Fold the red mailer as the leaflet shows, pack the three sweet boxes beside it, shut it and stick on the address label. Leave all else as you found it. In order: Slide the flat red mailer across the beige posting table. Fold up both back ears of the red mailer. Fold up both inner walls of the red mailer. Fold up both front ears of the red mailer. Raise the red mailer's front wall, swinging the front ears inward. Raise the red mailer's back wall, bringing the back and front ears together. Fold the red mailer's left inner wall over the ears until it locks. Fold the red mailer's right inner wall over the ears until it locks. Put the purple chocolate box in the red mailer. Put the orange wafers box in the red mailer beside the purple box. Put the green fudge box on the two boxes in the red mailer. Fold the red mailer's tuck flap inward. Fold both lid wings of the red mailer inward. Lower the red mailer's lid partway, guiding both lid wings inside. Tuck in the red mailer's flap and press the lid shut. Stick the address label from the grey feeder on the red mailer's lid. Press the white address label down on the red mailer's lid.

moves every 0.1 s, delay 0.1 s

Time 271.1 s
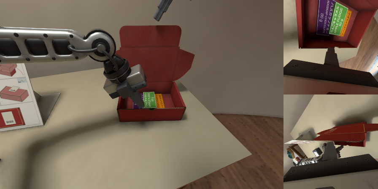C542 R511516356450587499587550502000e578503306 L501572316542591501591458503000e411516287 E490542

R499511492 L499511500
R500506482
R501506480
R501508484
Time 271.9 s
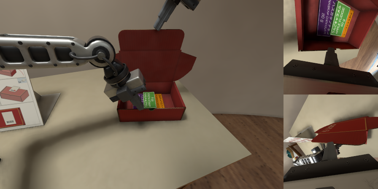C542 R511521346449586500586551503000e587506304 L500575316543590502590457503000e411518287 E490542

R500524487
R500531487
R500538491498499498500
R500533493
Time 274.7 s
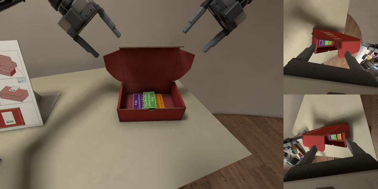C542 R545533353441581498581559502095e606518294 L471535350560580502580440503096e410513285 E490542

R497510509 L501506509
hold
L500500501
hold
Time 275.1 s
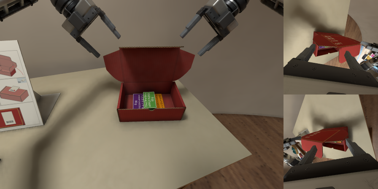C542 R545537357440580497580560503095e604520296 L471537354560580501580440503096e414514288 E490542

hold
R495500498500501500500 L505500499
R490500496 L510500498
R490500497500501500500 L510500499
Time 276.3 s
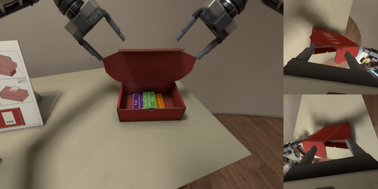C542 R541538351442581499581558493096e607520294 L475538349559581503580441512097e411513286 E490542

R478503484494507503500 L523503486494494497500
R474504488494507503500 L527504489494493497500
R472504491494508502500e496496503 L529504492494492498500
R471504496493508501500e492493506 L530504497493491498500
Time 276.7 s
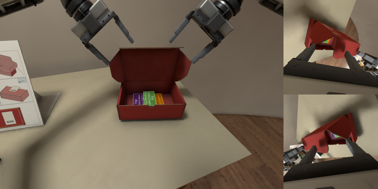C542 R532538344441581499579558479095e608520293 L484538343559581502578442525096e410512285 E490542

R473504501494508501500 L528504502494492498500
R481503503496505502500 L519503504496495499500
R492503502 L507501503
R512499500503496501500 L487499499503503499500
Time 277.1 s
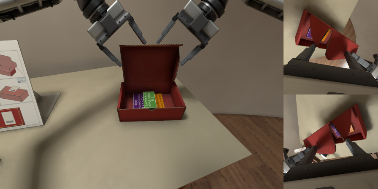C542 R523539344440580498576556468095e604517295 L493539343559580502574444537097e415511287 E490542

R531498501505493501500 L469498498505506499500
R544500510500501500500 L456500508500500500500
R545503521493510498500 L454503519493491502500
R532504528491512493500 L466505526491488506500
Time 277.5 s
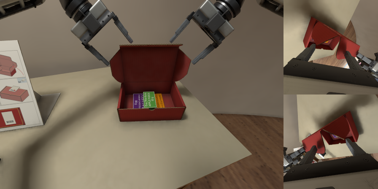C542 R537539347440580499576557469095e608519292 L479539345560580502575444535096e410512285 E490542

R515504528494509489500 L483505527493490510500
R498504520498504487500 L501504520497496513500
R488504510501500487500 L512503510500500513500
R489502504502499491500 L511501504501501509500
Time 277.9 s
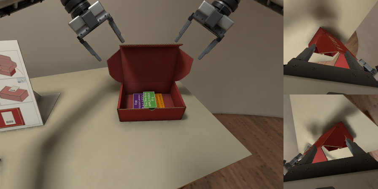C542 R542541356453588498580542458095e602517297 L474541354547588501577458547096e419511289 E490542

R495500501 L504500501
hold
L501500500
R500500500
hold
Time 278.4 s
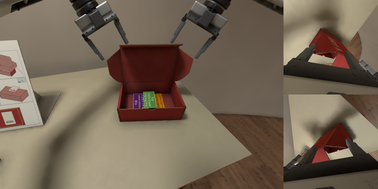C542 R539541357458591500583538459095e598515299 L476541355542591502580462547096e424509290 E490542

R497501500498504499500 L504501500498496502500
R491502501494510496500e491493504 L510502501495489504500
R486504497493514493500e488489505 L516504497493485506500
R484506490494514491500 L518506491494486508500e513490499
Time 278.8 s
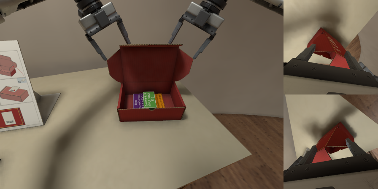C542 R537541357461592498580532449095e597514300 L479541355539592502576467556096e427508291 E490542

R482506487496510493500 L519506489496490507500
R481503491 L520503491
R481502494500500499500 L519502495500500501500
R482501496501497500500 L518501497501504500500
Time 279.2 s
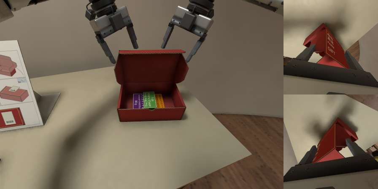C542 R529543353469595498576523439096e592510302 L488543351531595501571476566097e433505291 E490542

R486503493502495501500 L515503494502505500500
R492506487502494501500 L509506488502506499500
R497510481504494500500 L504510482504505500500
R499515476509496500500 L502515477509504500500
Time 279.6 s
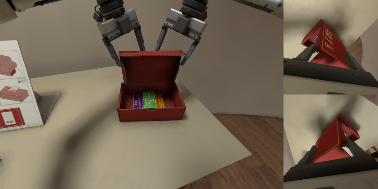C542 R525545349469595499580525445095e592511302 L492545347531595501576475560097e433505291 E490542

R500518473513498501500 L502518473513503500500
R500519474513498501500 L501518474514502500500
R500520478512498500500 L501519478512502500500
R500522482511498500500 L501522482511501501500e484494490
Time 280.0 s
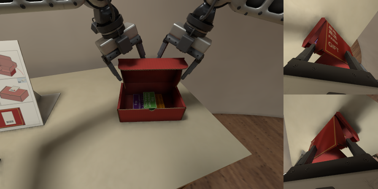C542 R525552338468594515581535454096e603514296 L492552337530594518578465552097e419503286 E490542

R501524484511499500500 L501524485510500501500e489494492
R501525487510500500500 L501525487510500501500
R500525490509501500505 L500525490510500500504
R501518494504498498500 L499518494504502502500
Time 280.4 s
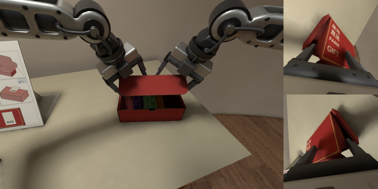C542 R525564332468589531581543461101e610520290 L493564331530589535578456544101e412501282 E490542

R503507499495493495505 L497507498495507505505
R504500502489490493500e490492509 L496500501488510507500
R504499502488489492503 L496499502486511507504
R504500501488489492500 L496500500487510507500
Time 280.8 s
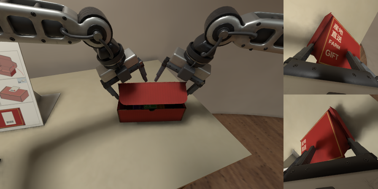C542 R527565331473595518589532468110e607518292 L491565330526595520587468539110e415504284 E490542

R504502500488490493500 L496502500489510507500
R503507498492493495500 L498507498492507505500
R502514495 L499514495496503502500
R501517494 L500518493
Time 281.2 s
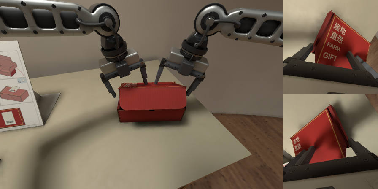C542 R528567331478598504594522474110e604517296 L490567330521598506592478533110e418506287 E490542

R500517495 L500517495
R500512497 L500512497
hold
R500495502 L499496502
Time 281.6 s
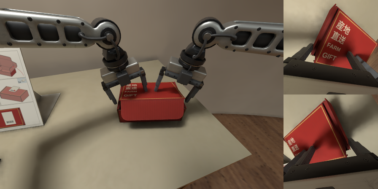C542 R528573329478598504594522474109e605520296 L490573328521598506592478533110e418509288 E490542

R500485506 L499486506e504491498
R499477510 L500478510
R500474513 L500474513
R499474517e490487505 L500473517
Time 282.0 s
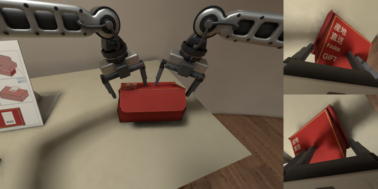C542 R528566332478598504594522474109e604518296 L490566331521598506592478533110e419506287 E490542

R499473521 L499473520
R499480517 L499480516
R500491508 L500491508
hold
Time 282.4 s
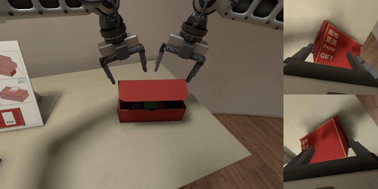C542 R527556339479598504594522474109e599514298 L490557338521598506592478533110e423504288 E490542

hold
R499499500500500500493 L499500502500501500480
R496490502 L499500513501504496500
R492480504500501500490 L500501524502507492460
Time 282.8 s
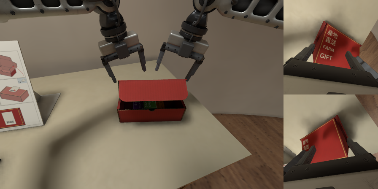C542 R527555339478598504594522474102e598513299 L490556340523597506592476530090e423505289 E490542

R489475503499504499500 L502505529502509491468
R487476500498508498489 L506509528502510491465
R484481495496517496500 L510514525503510490500
R482487491495527495490e479480504 L512517522503509490471
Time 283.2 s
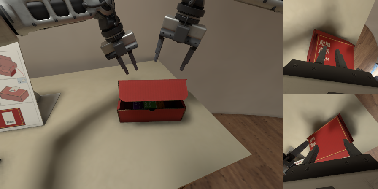C542 R521545339482598504590518461081e591507301 L492560352537593504591463516027e427514293 E490542

R481495486494531494500e479481503 L513519519503509490500
R482503482493532494500e481486503 L514520517503509491500
R484510480493532494500e482490503 L514522516502506494500
R485513481494533494500e484492503 L514523513501503497500
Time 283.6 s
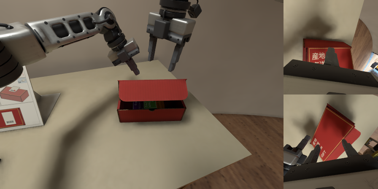C542 R514545333491600501568507427071e585501302 L497567358548588502588452505000e432522295 E490542

R488516482493533495500e485494503 L514525506
R490519484493532495500 L512526501
R493518488493532494500 L510522499500500500500
R497515493494530494490 L507515499
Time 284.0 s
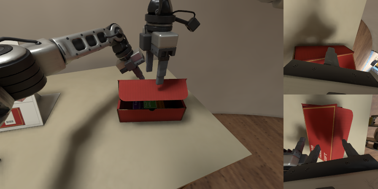C542 R510552326498600494527494404071e579498303 L503578361549587502587451503000e439529297 E490542

R500512496498519497500 L504508495
R500511497503507500495 L502503491
R500509499508501500500 L500499493
R500507500512500500496
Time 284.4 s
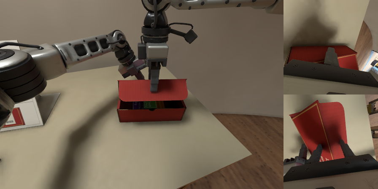C542 R509557324500600493503493400058e577499304 L504581358550587502587450503000e438531297 E490542

R500506501513500501500 L500500500
R500505501513500501497
R500505501513500500500
R500506501512500500497e502492495
